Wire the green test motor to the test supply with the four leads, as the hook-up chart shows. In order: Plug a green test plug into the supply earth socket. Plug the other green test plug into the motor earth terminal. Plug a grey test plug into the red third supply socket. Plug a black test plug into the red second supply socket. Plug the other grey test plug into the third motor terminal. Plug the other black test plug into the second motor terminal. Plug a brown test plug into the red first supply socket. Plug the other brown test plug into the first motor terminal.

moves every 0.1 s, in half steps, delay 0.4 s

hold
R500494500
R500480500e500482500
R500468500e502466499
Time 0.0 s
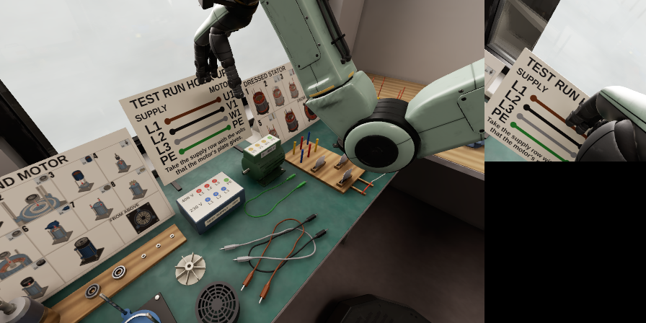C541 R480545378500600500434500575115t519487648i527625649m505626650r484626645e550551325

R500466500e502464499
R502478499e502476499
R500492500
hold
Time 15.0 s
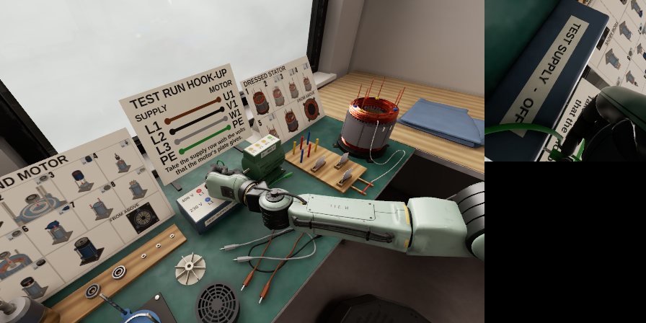C541 R474614376493523597400503492000t522542629i525566631m508553581r487550571e585570294

R500522500500524500500t504523487i505478485m500500499r500500499
R500522500500532500500m500500498r500501498
R501524502499536498500
R501526502497536499500m500500498
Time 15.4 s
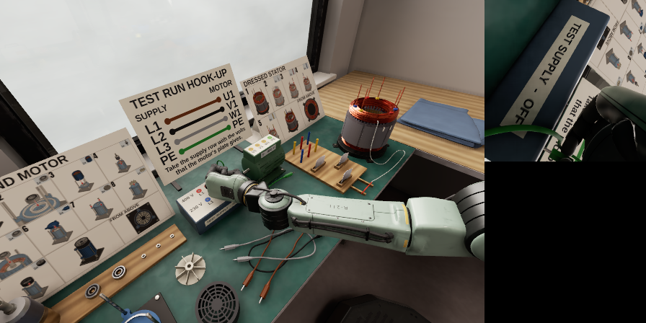C541 R474614376494523597400503494000t522542629i525566631m508554579r487551570e584569294

R501522502499534498500
R501522502498532496500
R503516501497524499500t506520488i505480486m500500501
R503508501497512499500t505510494i502491493m500499506r500498504
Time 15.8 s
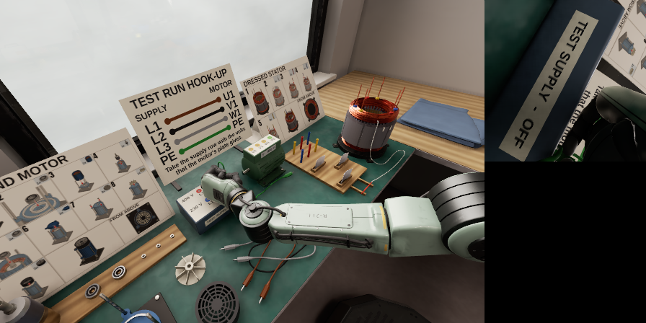C541 R475617376515523596401502515000t520543629i525566632m508554577r487552568e572565295

R501506502t504498499i500505498m500501509r500497508
R501504502t504494500i499510499m500499511r500499507
R501502502496500502500t503493500i498511500r500499507
R498494501489500505500i499509501r500499505
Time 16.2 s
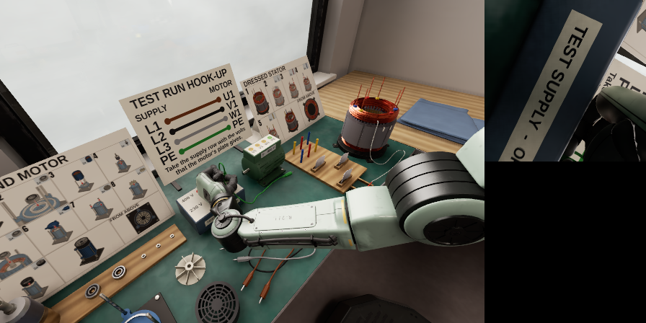C541 R475617376536523590407502537000t519543629i525566631m508554576r487552568e555557297

R502484499484500509500t500498500i499505501m500500502
R504472500481500512500t500500501i500502501
R504466500479500513500i500498500
R502474499484500509500t500501500
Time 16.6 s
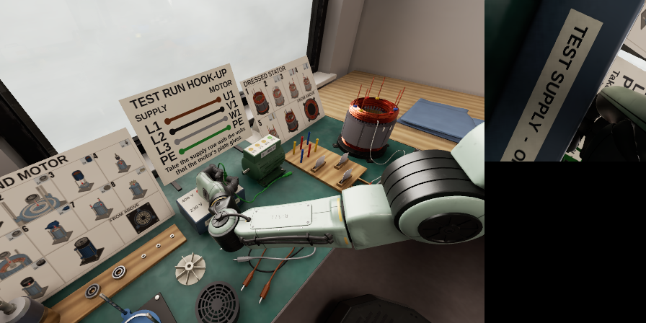C541 R475618376538524589408503538004t522540628i524572630m508553587r487549576e555557297

Ri500497500
hold
hold
R499494492494486496500t500498500i500502500
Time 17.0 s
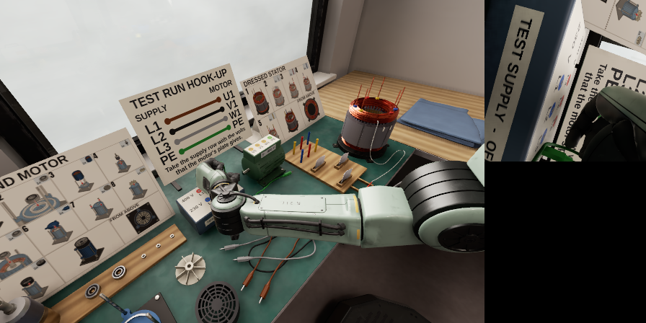C541 R476613376535540585407500538010t522536629i523578631m508552590r487548580e564562296

R500488485487472490500
R511482480487468488500
R520480481487466488500
R531484485487466488500
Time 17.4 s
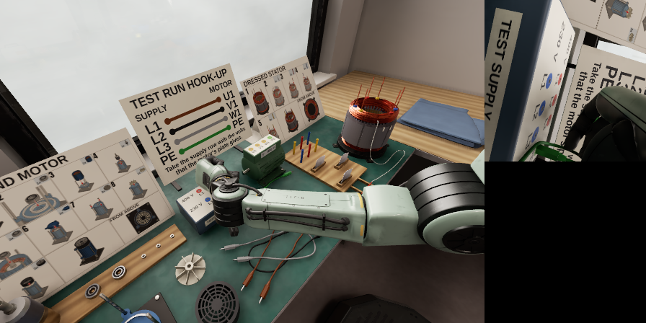C541 R475612376534543583407500538008t522537629i523576631m508552590r487548580e565563296

R542486491487468488500
R549490497487470488500
R553494502487470488500
R552498506485468489500
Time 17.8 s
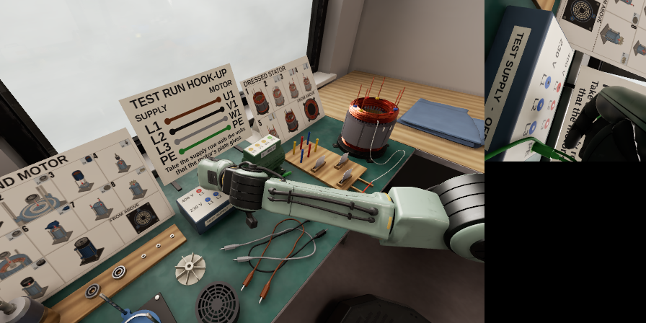C541 R477609371518550585402511514011t522535629i523578631m508552590r487548580e578568295

R554500510485468489500
R555502512486468486500
R554504515486468486500
R552506515484468487500
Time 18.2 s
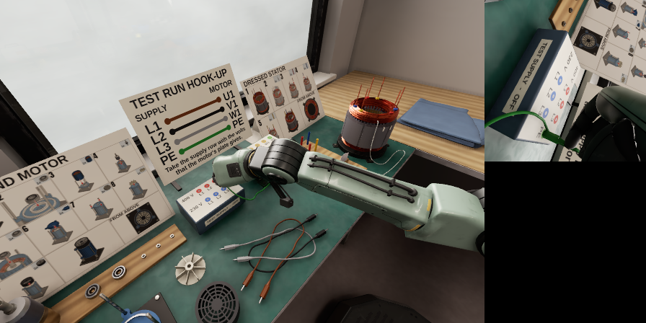C541 R486607370502557582403520488011t522535629i523578631m508552590r487548580e591571293

R553508517484468487500
R551508520486468486500
R551510520486468486500
R550514521484468487500
